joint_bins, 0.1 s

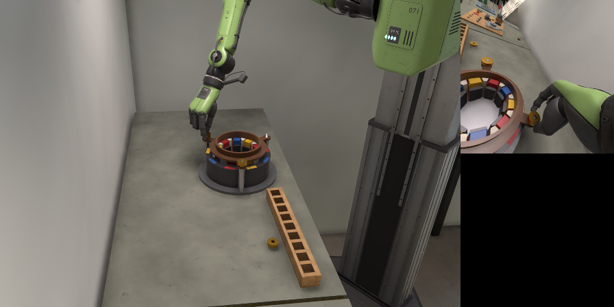R joints -52 101 105 -8 93, 405 -420 115, 0 1 -100, 98 19 0, 7, tips 6 32 125, 25 63 126, 6 45 71, -10 42 63. Torso joints 828. Base. Camera 1169 472 725, -60 -62 -50, -72 69 2

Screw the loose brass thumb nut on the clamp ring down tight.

128 128 128 128 128 0 129 128 127 128 128 128 128 128 128 128 128 128 128 128 128 128
